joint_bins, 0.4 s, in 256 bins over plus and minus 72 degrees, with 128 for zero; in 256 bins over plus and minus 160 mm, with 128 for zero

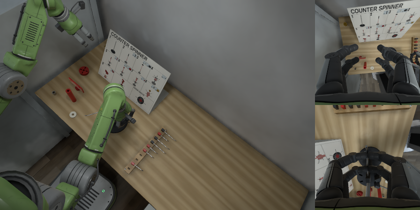R joints -13 -19 68 62 124 138 -33, 483 -122 1001, 7 -5 -100, -99 14 -7, 0, tips 18 -7 130, 18 7 131, -18 7 130, -18 -7 131. L joints 0 13 82 36 129 144 -159, 624 178 1236, 33 -9 -94, -26 -97 0, 44, tips 18 30 147, 18 -30 146, -18 -30 146, -18 30 146. Torso joints 832. Base. Camera 224 -389 1938, 40 17 -90, 54 -84 8

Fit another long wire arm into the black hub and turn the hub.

127 128 126 129 129 126 130 0 128 128 128 128 128 128 128 128 128 128 128 128 128 128 128 128 128 128 128 90 128 128 128 128 128 128 128 128 128 128 128 128 128 128 128 128
